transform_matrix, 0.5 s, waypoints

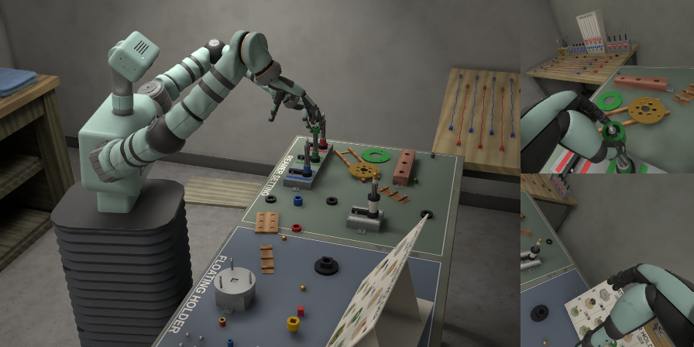R 579 -330 1366, 0 0 -100, 100 0 0, 81, tips 13 -10 103, 18 89 104, 3 90 105. L 629 282 1056, 29 -41 -87, -81 -59 0, 14, tips 12 -21 105, 12 -58 105, 5 -37 52. Base. Camera 648 -1645 1952, -10 87 -49, 99 10 -3
right matrix: 0.002 1.000 -0.003 0.579 1.000 -0.002 -0.002 -0.330 -0.002 -0.003 -1.000 1.366; gripper: 0.081; thumb: 0.013 -0.010 0.103; index: 0.018 0.089 0.104; middle: 0.003 0.090 0.105
left matrix: 0.507 -0.811 0.293 0.629 -0.701 -0.586 -0.407 0.282 0.501 0.000 -0.865 1.056; gripper: 0.014; thumb: 0.012 -0.021 0.105; index: 0.012 -0.058 0.105; middle: 0.005 -0.037 0.052
base: 0.000 0.000 0.000

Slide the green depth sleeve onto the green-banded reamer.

right matrix: 0.002 1.000 -0.004 0.579 1.000 -0.002 -0.001 -0.330 -0.001 -0.004 -1.000 1.366
left matrix: 0.506 -0.811 0.294 0.630 -0.701 -0.585 -0.407 0.281 0.502 0.000 -0.865 1.014; gripper: 0.000; thumb: 0.013 -0.032 0.102; index: 0.015 -0.046 0.102; middle: 0.005 -0.038 0.052
